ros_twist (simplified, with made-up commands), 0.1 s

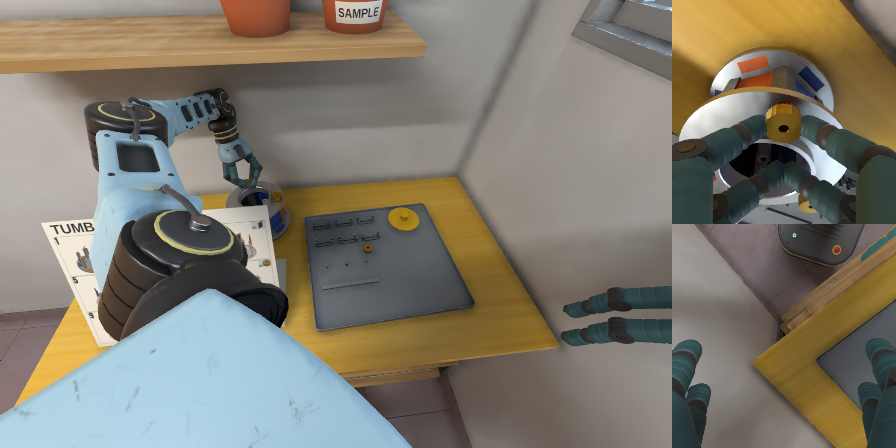R 402 -98 1161, 0 0 -100, -29 96 0, 112, tips 19 -66 131, 19 66 131, -19 66 131, -19 -66 131. L 294 677 947, 2 -25 -97, 100 8 0, 18, tips 19 17 130, 19 -17 131, -19 -5 127, -19 5 127. Base. Head 49 50. Camera 104 61 1466, 42 49 -77, 76 -65 0

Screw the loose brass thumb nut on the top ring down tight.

right_twist: {linear: {x: 0.000, y: 0.000, z: 0.000}, angular: {x: 0.00, y: 0.00, z: 0.00}}
right_gripper: {position: 0.112}
right_thumb: {thumb_x: 0.000, thumb_y: 0.000, thumb_z: 0.000}
right_index: {index_x: 0.000, index_y: 0.000, index_z: 0.000}
right_middle: {middle_x: 0.000, middle_y: 0.000, middle_z: 0.000}
right_ring: {ring_x: 0.000, ring_y: 0.000, ring_z: 0.000}
left_twist: {linear: {x: -0.011, y: 0.000, z: -0.005}, angular: {x: 0.02, y: 0.00, z: -0.71}}
left_gripper: {position: 0.003}
left_thumb: {thumb_x: 0.000, thumb_y: 0.000, thumb_z: 0.000}
left_index: {index_x: 0.000, index_y: 0.000, index_z: 0.000}
left_middle: {middle_x: 0.000, middle_y: 0.000, middle_z: 0.000}
left_ring: {ring_x: 0.000, ring_y: 0.000, ring_z: 0.000}
cmd_vel: {linear: {x: 0.000, y: 0.000}, angular: {z: 0.00}}
head: {pan: 0.00, tilt: 0.00}
